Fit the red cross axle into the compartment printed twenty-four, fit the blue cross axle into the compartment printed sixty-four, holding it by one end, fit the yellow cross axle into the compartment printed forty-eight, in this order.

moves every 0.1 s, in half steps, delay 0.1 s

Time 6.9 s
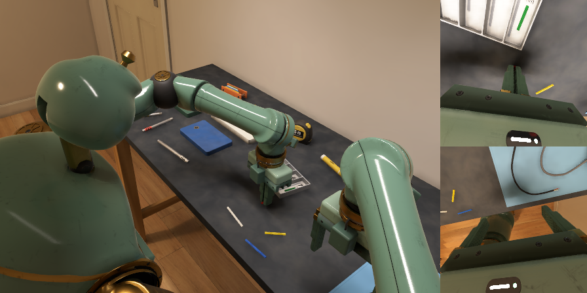C536 R551634344500600500559500419110e540599276 L528664418500600500552500415003e466605455

L502460570500506500500
L503468590500506500500
L503478609500508500500
L504490618502510499500
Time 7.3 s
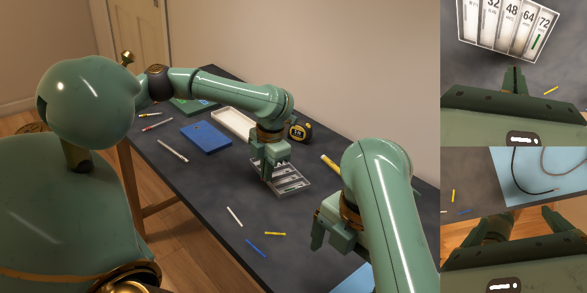C536 R551634344500600500559500419110e540599276 L529656434500600499548499412003e462603459

L504500611502508499500
L503510593503506501500
L503514567503504501500
L502516544502504499500
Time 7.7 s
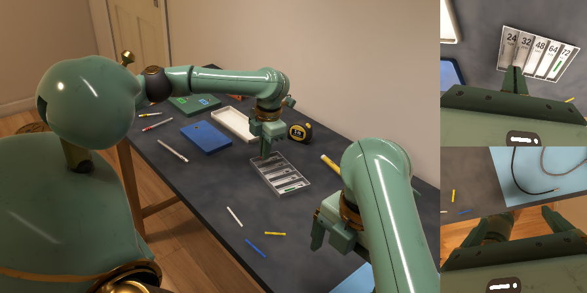C536 R551634344500600500559500419110e540599276 L530657455500600500543500410003e458606464

L501508521
L499502506
hold
hold
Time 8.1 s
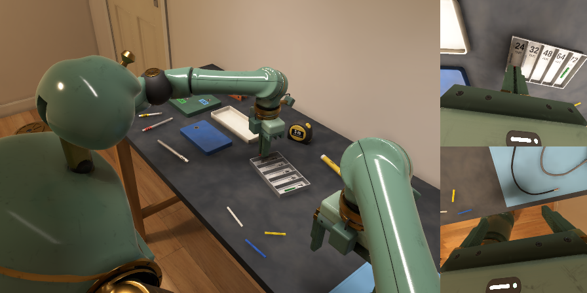C536 R551634344500600500559500419110e540599276 L531659460500600500542500409003e458608465

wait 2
L499506498
L501514497
L500520500
L500524500
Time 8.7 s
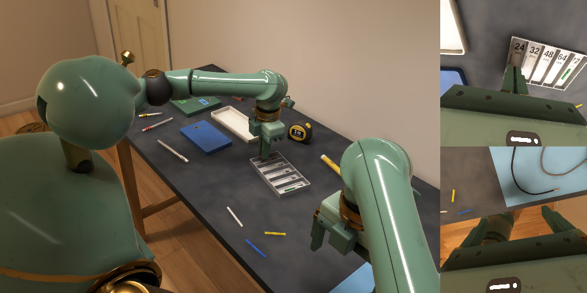C536 R551634344500600500559500419110e540599276 L531661459500600500542500409003e458609465

L499522498
L499520498
L497512499
L497506499
